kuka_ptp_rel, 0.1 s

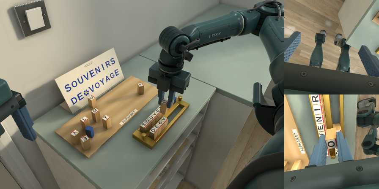R joints 112 80 -114 129 -88 86 -34, 334 -317 106, 0 0 -100, -99 13 0, 19. L joints 118 25 -97 85 115 -97 60, 471 94 283, 0 0 -100, 0 -100 0, 110. Torso joints 358. Base. Camera 226 162 558, 27 -70 -66, -92 -39 3

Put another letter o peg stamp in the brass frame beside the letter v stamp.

R: PTP_REL {A1 -0.15, A2 0.78, A3 0.01, A4 0.67, A5 -0.40, A6 0.10, A7 1.70}
R: GRIP(15.2)
L: PTP_REL {A1 0.02, A2 0.00, A3 0.01, A4 0.04, A5 0.01, A6 0.00, A7 0.05}
